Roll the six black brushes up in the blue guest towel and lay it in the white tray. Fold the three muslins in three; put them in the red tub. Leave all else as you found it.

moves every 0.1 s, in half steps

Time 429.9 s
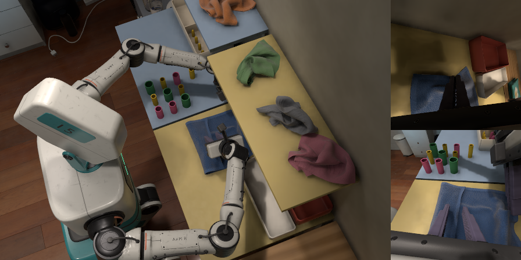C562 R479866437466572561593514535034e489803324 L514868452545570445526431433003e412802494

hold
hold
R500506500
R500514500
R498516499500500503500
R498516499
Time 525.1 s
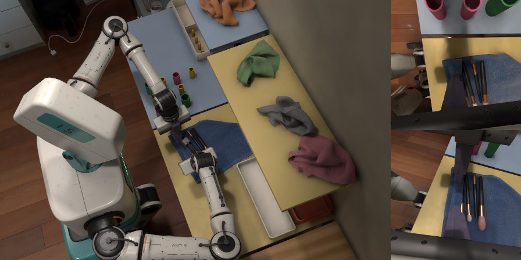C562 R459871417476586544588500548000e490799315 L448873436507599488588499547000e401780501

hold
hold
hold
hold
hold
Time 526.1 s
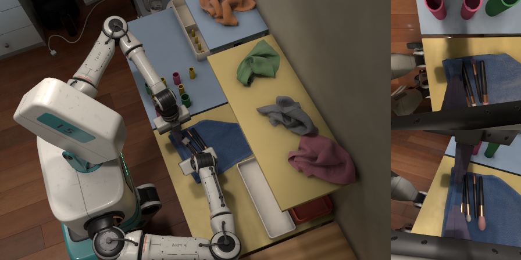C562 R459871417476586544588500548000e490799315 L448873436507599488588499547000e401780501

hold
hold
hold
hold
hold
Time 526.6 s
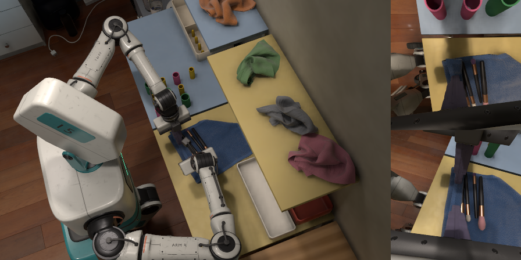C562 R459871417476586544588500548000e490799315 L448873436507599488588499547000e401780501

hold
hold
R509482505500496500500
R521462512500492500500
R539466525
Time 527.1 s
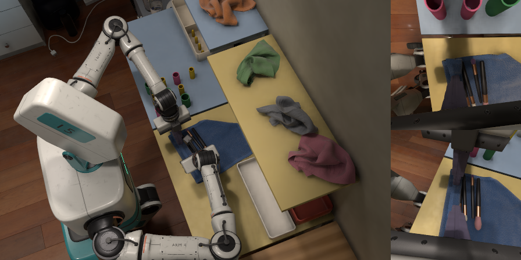C562 R461867418475586544586500550000e490797316 L448873436507599488588500547000e401780501

R550484534
R555496537 L500502500
R557500538
R555510537e496508539
R551524533e495512537
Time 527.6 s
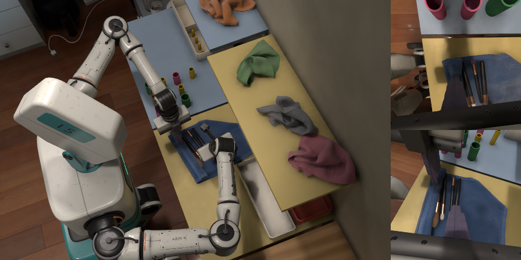C562 R476866428474586543586500551000e489798325 L448873436507599488588499547000e401780501

R533544523e494520529
R514554512
R497536503
R490512497
R485500493
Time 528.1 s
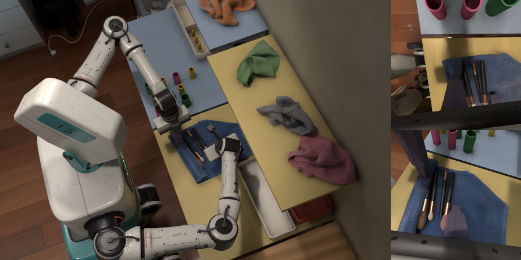C562 R479875431474586543586500551000e488803328 L448873436507599488588500547000e401780501

R487500491
R487500491
R485502493499502502500
R485502493
R485500493
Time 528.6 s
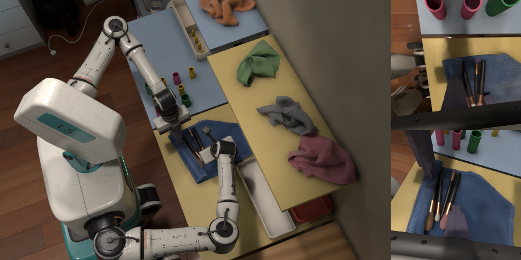C562 R475875429475586543587500550000e488803326 L447873436507599488588500547000e401780501

R485500493
R484500491500500500500
R485500493
R484500491500500500500
R484502491
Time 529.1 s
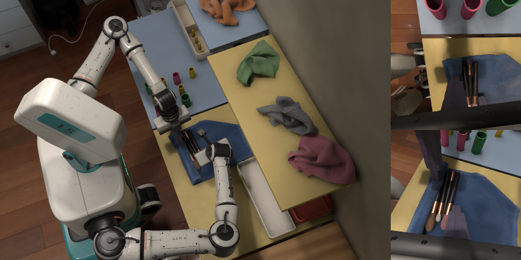C562 R471875427475586544587500550000e489802323 L447873436507599488588500547000e401780501

R485502493
hold
R497500497
hold
R500500500
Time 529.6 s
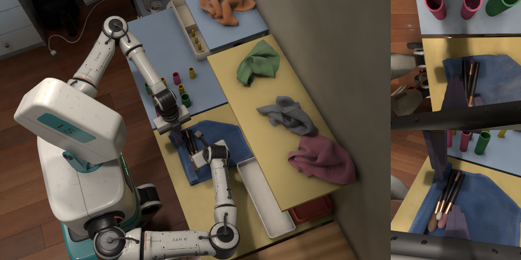C562 R469875425475586544587500550000e489802322 L447873436507599488588500547000e401780501

hold
hold
hold
R508476494500502500500 L496486502
R513454485500504500500e507466480 L490470502
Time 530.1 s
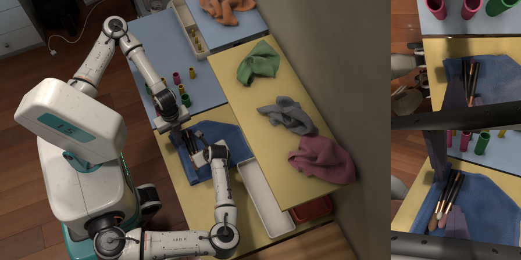C562 R469873425475586544587500549000e489801322 L447872436507599488588500547000e400779501

R508448472500506500500e507460467 L483472501500502500500
R500456460500506500500e503474456 L480482502500504500500
R488466453500506500500e500480453 L479488500500506500500
R476476451500506500500 L480492499500506500500
R468486452500504500500 L480498499500506500500
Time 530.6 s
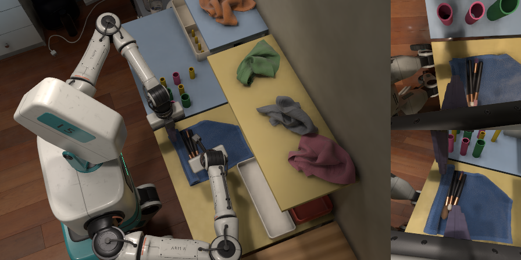C562 R469863416478586545590500544000e490794310 L443867436507599487590499544000e395777503

R462496452499504502500 L483502499
R458500454499504502500 L486506498502504501500
R455504457 L487508500
R454508458500502500500 L490512499499504502500
R456514462499504502500 L493516499499504502500
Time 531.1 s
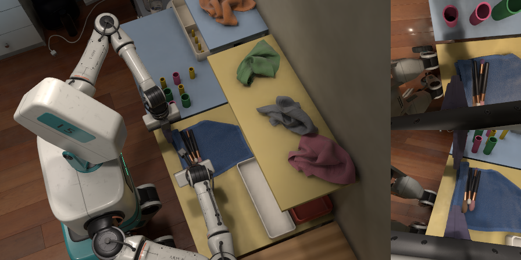C562 R456862402480586546591500541000e488793299 L438868436506599487592500540000e393778503

R465530473499504502500e496510483 L497520500500504500500
R481546489 L503522500
R511540525500498500500 L513516500500498500500
R536526560500494500500 L523506501500494500500
R549516576500490500500 L527502499500492500500
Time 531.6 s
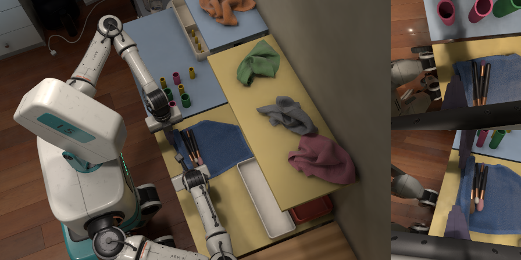C562 R454871402480586546592500540000e488798303 L440873436506599487592500540000e396780503

R550514577500490500500 L527502499500492500500
R549516576500490500500 L527502499500492500500
R542518568500490500500 L526502501500492500500
R520516532 L512502502
R494512492498500499500 L499500502
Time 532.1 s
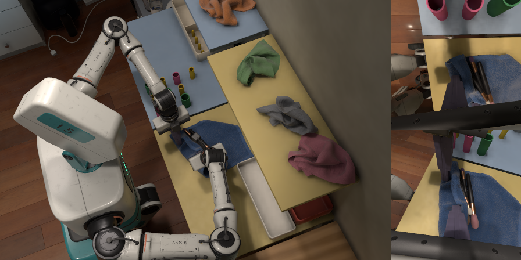C562 R466874422474586544587501549000e489801319 L447873436506599488589500546000e400781501

R484502473e502488476 L492500501
R483498470501504498500 L492500501501502498500
R484498473 L493500502
R483496470499502502500 L493500502500502500500
R483496470499502502500 L493500502
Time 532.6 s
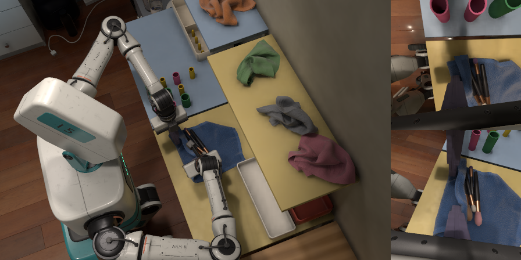C562 R462873415476586545588500547000e489799312 L444873437507599488589500545000e398781502

R485496471500502500500 L493500502500504500500
R486496473500504500500 L493500502
R486494473 L495500503500502500500
R488494471498502499500 L496498502500504500500
R489494470498504499500 L496498502
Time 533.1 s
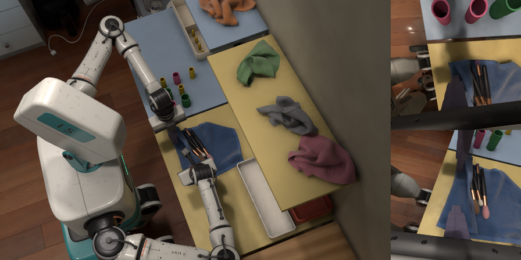C562 R458872407478586545590500544000e489797305 L443873437506599488591500542000e397781502

R489494472499506502500 L495500503500504500500
R491492474499506502500 L496500505500504500500
R498492480500506500500 L503498505500506500500
R505492488500506500500 L510498506500506500500
R514494499 L518498510
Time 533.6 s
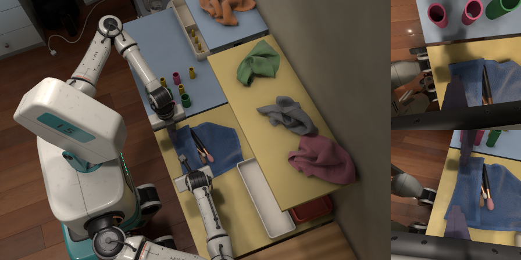C562 R457870401480586546592500539000e488796298 L443873438506599488592499538000e396781503

R518496507 L524498512
R522498511 L528500513
R525500511 L529500512e512494495
R527502512e504494508 L529500512e511492496
R527504512 L530500515
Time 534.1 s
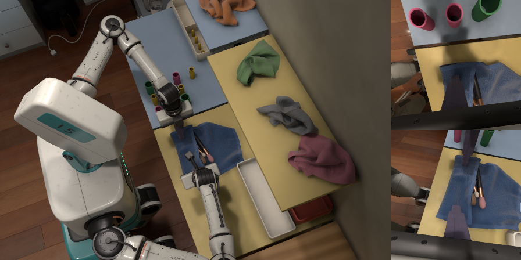C562 R463869403480587546592500539000e488796300 L450872441506599487592500538000e398780502

R527506512 L528502513
R528508513 L527504512
R527512512 L525504511
R525514511 L525504511
R523510509 L522502511
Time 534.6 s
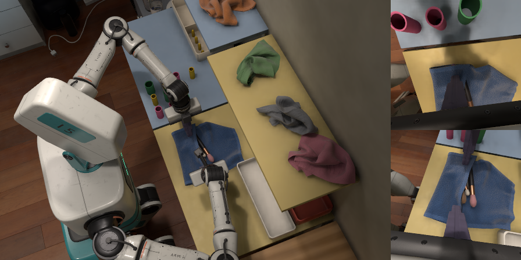C562 R470871406480587546592501539000e489797303 L457873445505599487592500538000e401780501

R522502511 L521498510
R515488507 L513488506
R507476504 L506480502
R504468501 L502476501
R502470501 L500476500
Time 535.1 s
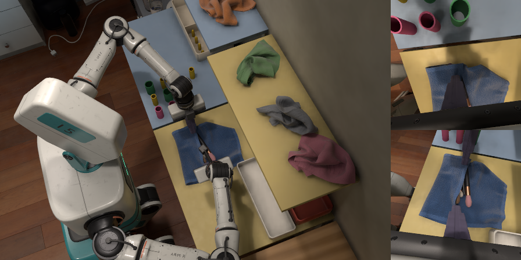C562 R474868408480587546592500539000e489796303 L461870447506599487592500538000e402779500

R500482500
L500496500
hold
hold
R494500510499504504540 L495498493497504500540
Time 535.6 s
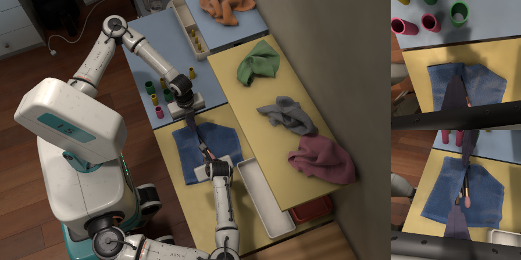C562 R474866409480587546592501538000e489795303 L461868447506599487593500538000e401779500

R486498522496508507540e505492525 L490498487496508499540
R482496527496508507540 L487498484496508499540
R481496528496508507540 L487498484496508499540
R482498527496508507540 L487498484496508499540
R482498527496508507540 L487498484496508499540
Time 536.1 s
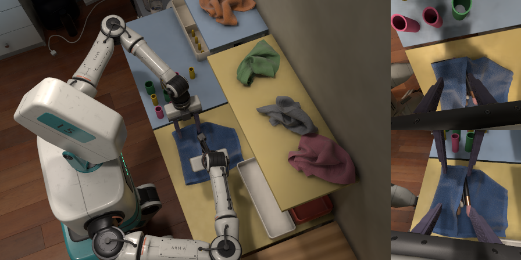C562 R469865416477587545595509531083e490794311 L457867442506598483595500531075e399779501

R482496527495508509540 L487496484496508499540
R485498524495508509536 L488498487496508499534
R490512515498504506500 L492508491
R495524506499500504500 L495520496e504500498
R499530502499500504500 L498524499
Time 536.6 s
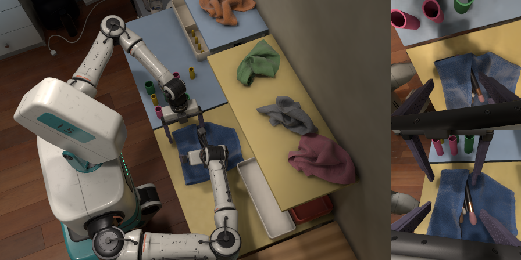C562 R466868420474586543595516526128e490796317 L455869440505598480596500526118e399780502

R500528503497500503500 L500522500
R499518502499500502500 L497514500
hold
R501500498
hold
L500502500
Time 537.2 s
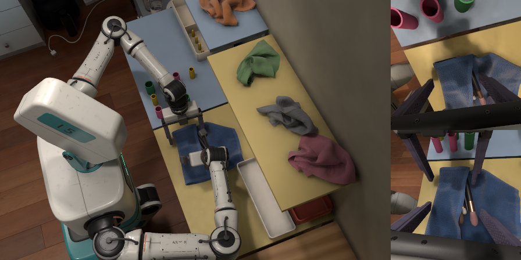C562 R466871420473586542595517526128e490799318 L455872440505598480596500526118e399781501

R500504500 L498508499
R498508499 L498514499
R498510499 L498516499
R498510499 L498516499
R496510499501500496500 L500512500
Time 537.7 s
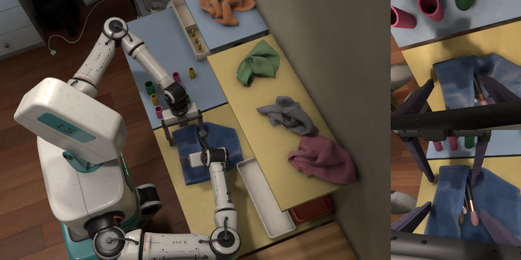C562 R466873420473586542595517526128e489800318 L454875439505598480596500526118e400782501

R491508498504500493500e501490498 L500506500
R490506497505500491500
R491506498505500488500 L498502499
R491506498505500488500
R490504497505500491500 L497502500
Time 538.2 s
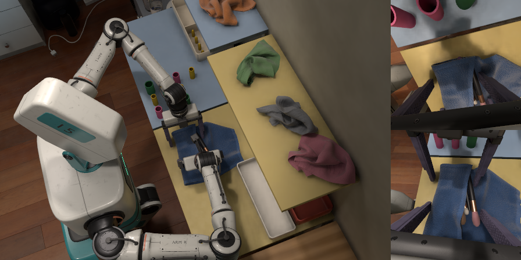C562 R464875420481587546596507527128e490798317 L454876439505598480596500526118e400783501

R490506497505500491500 L497502500
R491506498503500490497 L498502499498500499497
R494502498502500494500 L498502499
R494500498 L497500500500500500500
R494500498 L497500500
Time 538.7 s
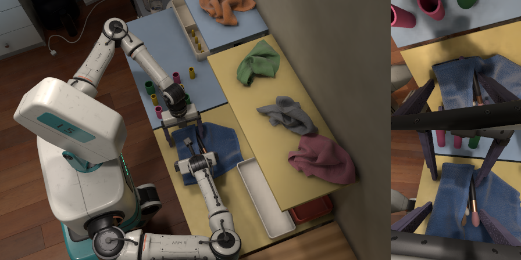C562 R462875419487586548596500527125e490798316 L454876439506598480596500526115e399783502

R494500498500500500497 L497500497500500500497
R496500499 L497500497
R497502497500500500497 L496500499500500500497
R496500499 L496500499
R496500499500500500497 L496500499500500500497
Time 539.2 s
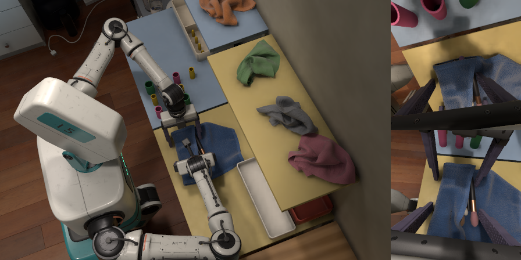C562 R460876418487586549596500527119e490798316 L453876439506598480596500526109e399783502

R496500499
R494500498500500500497 L497500500500500500497
L496500499
R496500499500500500497 L496500499500500500497
R494500498 L497500497
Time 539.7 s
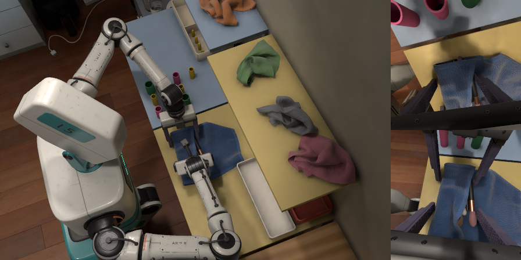C562 R459875418487586549596500527110e490798316 L452876438506598480596500526100e399783502

R494500498499500502497 L497500497500500500497
R497500497 L497500497
R496500499500500500497 L496500499500500500497
R496500499
R496500499500500500497 L497500500500500500497
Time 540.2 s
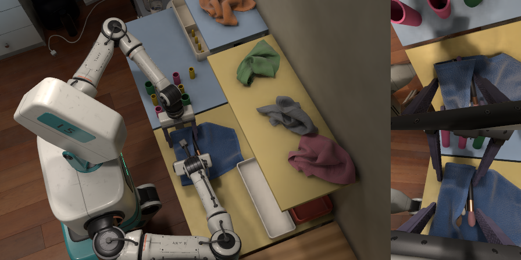C562 R458875418486586548596500527104e490798316 L451876438506598480596500526094e398783502

hold
R498500499500500500497 L498500499500500500497
hold
R500500500500500500497 L500500500500500500497
hold
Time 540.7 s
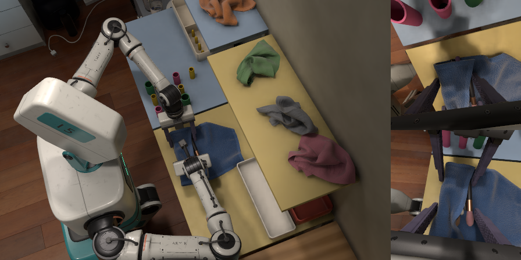C562 R458876417486586548596500527095e490798316 L450876438506598480596499526085e398783502

R500500500500500500497 L500500500500500500497
hold
R500500500500500500497
hold
R502500501500500500497
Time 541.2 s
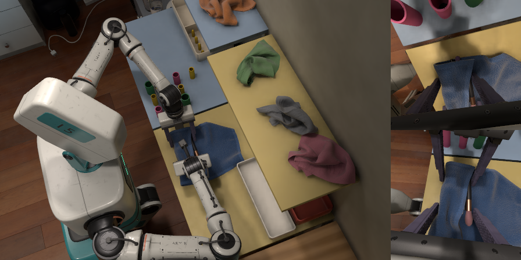C562 R457876417486586548596500527089e490798316 L450876438506598480596499527082e398783502

hold
hold
R500500500
hold
L500500500500500500497
R500500500500498500500 L500500500500500500496
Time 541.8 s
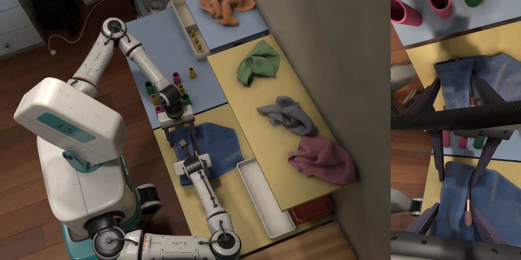C562 R458876417486586548596500527087e490798316 L450876438506598480596499526082e398783502

R500500500500498500497 L500500500500498500507
R502500501500498500500
L497500500500498500497
R500500500500498500497
R500500500500498500500 L498500499500498500500
